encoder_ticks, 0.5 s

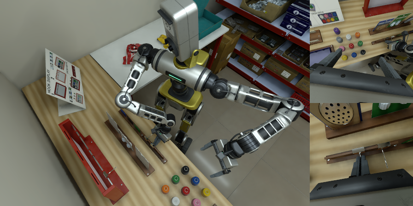R joints 73 -4 -118 101 -136 89 135, 343 36 41, 49 -14 -86, -28 -96 -1, 3. L joints 36 101 -25 121 -66 67 -20, 377 333 328, 36 -36 -86, -71 -71 0, 110. Torso joints 475. Base. Camera 688 245 1147, -45 -29 -84, -55 84 1
2881,2007,706,3201,496,3060,3579,3,2457,3192,1767,3425,1292,2808,1819,110,475,0,0,2048

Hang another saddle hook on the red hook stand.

2980,2061,786,3296,585,3100,3544,0,2456,3191,1769,3425,1291,2810,1821,110,474,0,0,2048
